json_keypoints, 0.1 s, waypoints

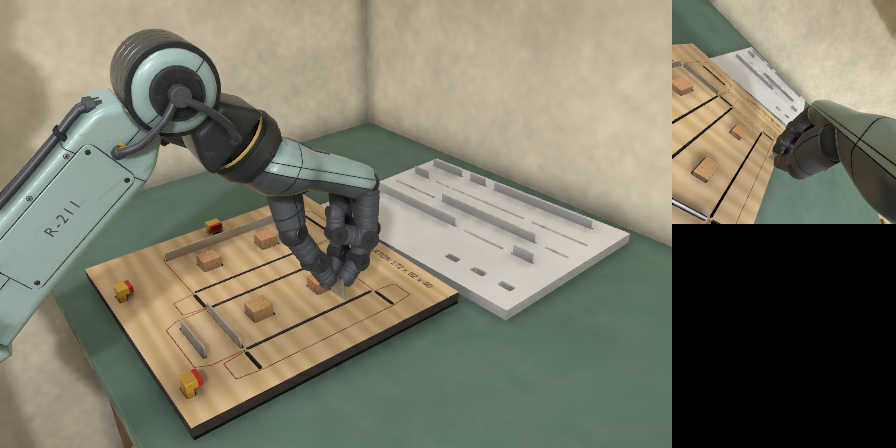R 550 -141 93, 4 -14 -99, 98 -17 6, 0, tips 20 47 148, 30 64 150, 8 63 150, -13 52 67. Base. Camera 176 -535 447, 61 63 -48, 70 -72 -5
{"arm": {"points": [545.9, -124.2, 212.3, 540.6, -138.8, 92.9, 560.3, -142.2, 94.1], "thumb": [19.6, 47.5, 148.1], "index": [30.4, 63.7, 149.8], "middle": [8.4, 63.2, 149.8], "ring": [-13.4, 51.6, 67.4]}, "base": [0.0, 0.0, 0.000]}

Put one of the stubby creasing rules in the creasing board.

{"arm": {"points": [461.9, -99.6, 202.9, 456.1, -109.6, 83.0, 475.8, -112.8, 84.0], "thumb": [21.5, 62.2, 143.1], "index": [28.7, 56.1, 147.0], "middle": [7.8, 56.1, 146.6], "ring": [-13.3, 51.7, 67.3]}}
